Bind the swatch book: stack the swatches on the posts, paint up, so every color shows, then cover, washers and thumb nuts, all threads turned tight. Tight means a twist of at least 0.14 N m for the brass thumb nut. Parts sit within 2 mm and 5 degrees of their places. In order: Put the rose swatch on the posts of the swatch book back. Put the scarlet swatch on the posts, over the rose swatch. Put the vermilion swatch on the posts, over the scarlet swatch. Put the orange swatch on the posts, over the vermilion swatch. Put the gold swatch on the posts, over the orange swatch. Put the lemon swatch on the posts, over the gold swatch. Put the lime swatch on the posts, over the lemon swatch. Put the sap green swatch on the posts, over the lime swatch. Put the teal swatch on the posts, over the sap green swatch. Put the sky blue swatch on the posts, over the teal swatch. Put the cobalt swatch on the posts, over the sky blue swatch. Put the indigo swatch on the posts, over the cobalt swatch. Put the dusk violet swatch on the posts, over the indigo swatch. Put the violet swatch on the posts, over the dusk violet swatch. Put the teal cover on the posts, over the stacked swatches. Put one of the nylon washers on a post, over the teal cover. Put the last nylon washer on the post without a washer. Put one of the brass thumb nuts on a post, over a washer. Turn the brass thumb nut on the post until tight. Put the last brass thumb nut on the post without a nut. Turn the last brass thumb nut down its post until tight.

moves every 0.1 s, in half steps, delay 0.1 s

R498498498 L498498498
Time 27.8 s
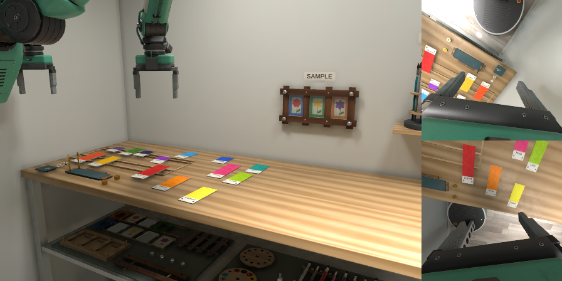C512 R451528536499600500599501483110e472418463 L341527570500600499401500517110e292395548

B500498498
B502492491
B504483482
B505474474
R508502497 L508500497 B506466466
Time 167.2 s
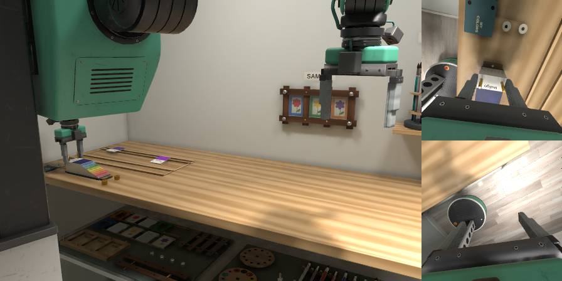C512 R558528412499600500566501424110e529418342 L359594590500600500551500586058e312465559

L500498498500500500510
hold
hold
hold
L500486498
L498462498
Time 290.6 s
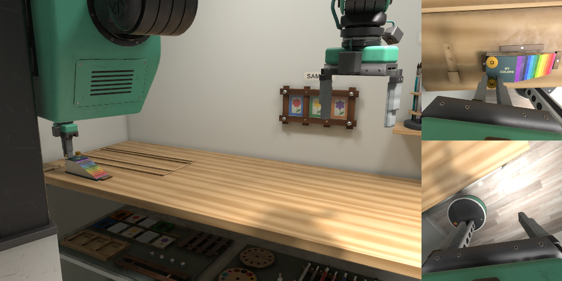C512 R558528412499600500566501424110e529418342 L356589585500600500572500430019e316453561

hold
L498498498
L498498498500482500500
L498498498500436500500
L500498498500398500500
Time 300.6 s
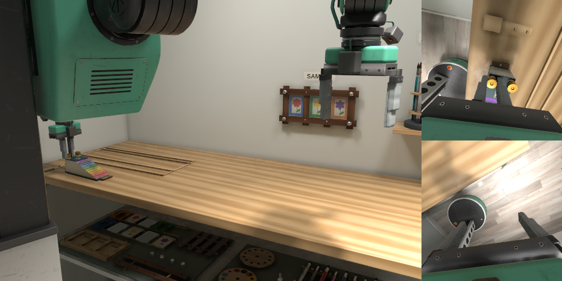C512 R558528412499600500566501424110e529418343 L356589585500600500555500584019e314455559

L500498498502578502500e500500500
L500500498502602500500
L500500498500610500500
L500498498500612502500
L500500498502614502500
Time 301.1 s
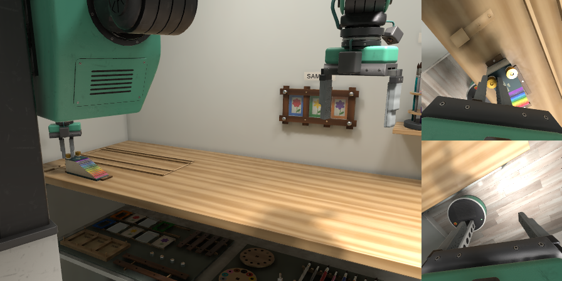C512 R558528412499600500566501424110e529418343 L356589585500600500599500516019e315454560

L500500498502602500500e502498502
L500498498500456500500
hold
hold
hold
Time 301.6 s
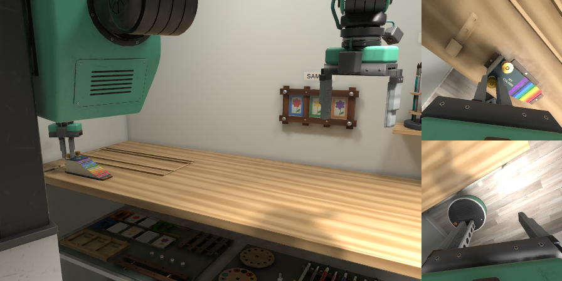C512 R558528412499600500566501424110e529418343 L356589585500600500600500503019e315454560

hold
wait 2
L498498498500504500500
L498498498500514500500
L500498498500520500500
L500498498500522500500
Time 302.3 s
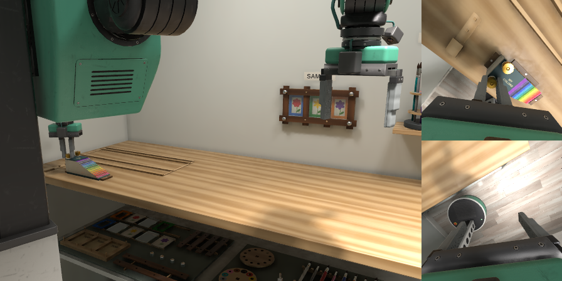C512 R558528412499600500566501424110e529418343 L356589585500600500600500499019e315454560

L500498498500522500500
L500498498500522500500
L500498498500518500500
hold
hold
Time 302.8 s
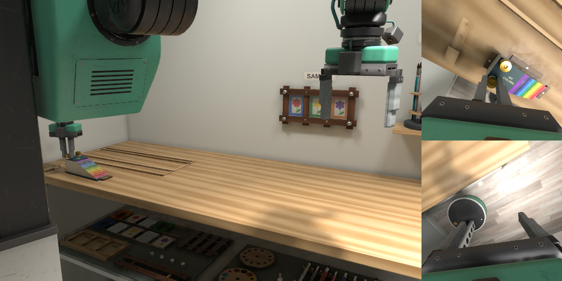C512 R558528412499600500566501424110e529418343 L356589585500600500598500481019e316454561

L500498498500502500514
hold
hold
hold
L498494498
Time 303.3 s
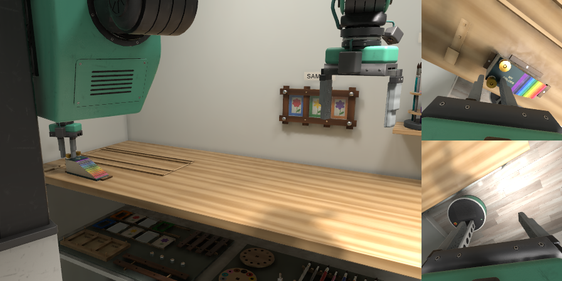C512 R558528412499600500566501424110e529418343 L356589585500600500598500480033e316454561

L499476496
L503454491
L512434474500500500503
L523424454500500500506
L533428436
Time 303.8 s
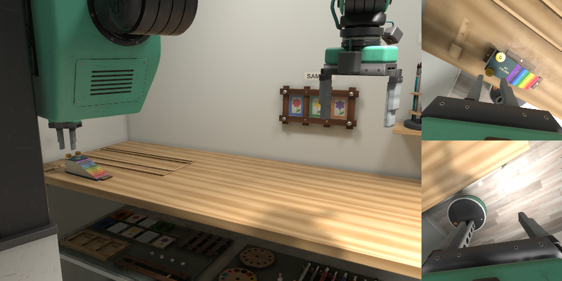C512 R558528412499600500566501424110e529418343 L358578582499600500598500480039e315447557

L538440429500500498500e490460463
L532456442e489474469
L520470460
L509486480
L503496493
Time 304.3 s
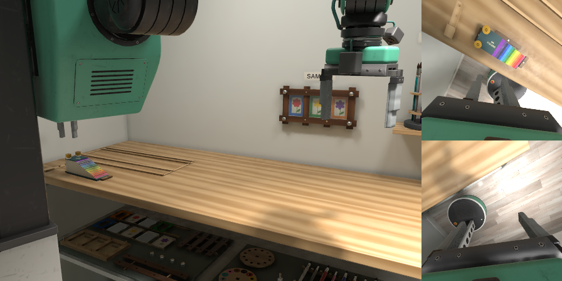C512 R558528412499600500566501424110e529418343 L365565567500600500598500480039e312437548

hold
hold
hold
hold
hold
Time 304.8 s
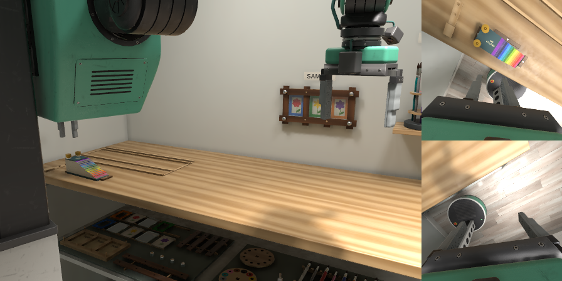C512 R558528412499600500566501424110e529418343 L366565567500600500598500480039e312437548

hold
hold
hold
hold
hold
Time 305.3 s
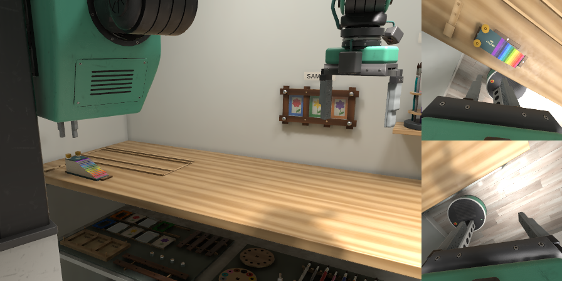C512 R558528412499600500566501424110e529418343 L366565567500600500598500480039e312437548

done
